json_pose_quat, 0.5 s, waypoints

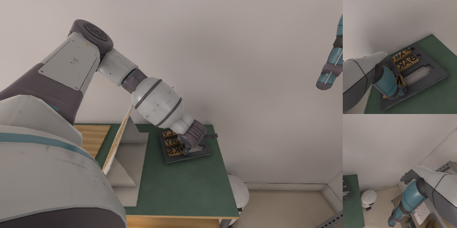R 597 76 1373, 0 0 -100, 100 0 0, 119, tips 21 -14 152, 30 130 154, 6 130 155. L 562 429 865, -1 3 -100, -47 -88 -2, 20, tips 22 -30 153, 23 -86 155, 9 -56 78. Base. Camera 154 65 1491, 53 60 -60, 75 -66 0
{"right": {"position": [0.597, 0.076, 1.373], "rotation": [0.001, 0.707, 0.707, -0.001], "gripper": 0.119, "thumb": [0.021, -0.014, 0.152], "index": [0.030, 0.130, 0.154], "middle": [0.006, 0.130, 0.155]}, "left": {"position": [0.562, 0.429, 0.865], "rotation": [0.014, -0.971, 0.240, 0.007], "gripper": 0.020, "thumb": [0.022, -0.030, 0.153], "index": [0.023, -0.086, 0.155], "middle": [0.009, -0.056, 0.078]}, "base": [0.000, 0.000, 0.000]}

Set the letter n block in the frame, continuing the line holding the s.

{"right": {"position": [0.597, 0.076, 1.374], "rotation": [0.001, 0.707, 0.707, 0.000]}, "left": {"position": [0.560, 0.430, 0.864], "rotation": [0.014, -0.971, 0.238, 0.008], "gripper": 0.026, "thumb": [0.021, -0.026, 0.153], "index": [0.022, -0.090, 0.155]}}
